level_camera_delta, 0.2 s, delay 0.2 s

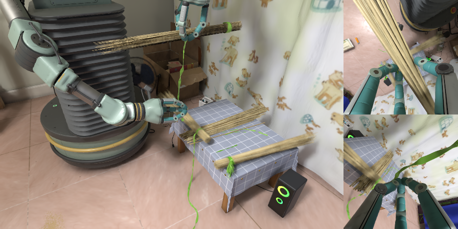R 31 423 663, 90 21 38, 43 -42 -80, 0, tips 0 -6 149, 7 5 149, -7 5 149. L 40 163 675, -18 98 6, -47 -14 87, 28, tips 0 41 147, 8 -10 147, -8 -10 147. Camera 834, -1 56 83, 100 2 0

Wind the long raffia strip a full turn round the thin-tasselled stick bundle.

R500500500500500500558t500537470i458475455m541476456 L500499500500500500485t500470490i487520488m515517488
